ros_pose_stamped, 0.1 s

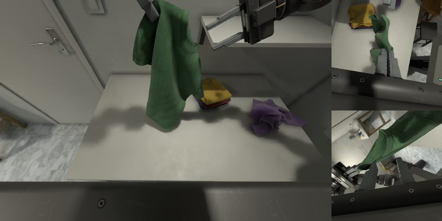R 463 -127 430, -5 88 -47, -31 -46 -83, 41. L 448 29 485, 0 -56 -83, -100 -1 0, 3. Base. Head 0 54. Camera 123 0 573, 58 0 -81, 0 -100 0
right_pose: {position: {x: 0.4634, y: -0.1275, z: 0.4305}, orientation: {x: -0.850, y: 0.120, z: 0.101, w: 0.503}}
right_gripper: {position: 0.0413}
left_pose: {position: {x: 0.4483, y: 0.0289, z: 0.4853}, orientation: {x: 0.680, y: -0.672, z: 0.207, w: 0.206}}
left_gripper: {position: 0.0027}
base: {forward: 0.0000, left: 0.0000, turn_left: 0.000}
head: {pan: 0.000, tilt: 0.951}

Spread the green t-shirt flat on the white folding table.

right_pose: {position: {x: 0.4634, y: -0.1307, z: 0.4271}, orientation: {x: -0.847, y: 0.095, z: 0.081, w: 0.517}}
right_gripper: {position: 0.0503}
left_pose: {position: {x: 0.4484, y: 0.0283, z: 0.4884}, orientation: {x: 0.687, y: -0.674, z: 0.193, w: 0.190}}
left_gripper: {position: 0.0046}
head: {pan: -0.001, tilt: 0.949}
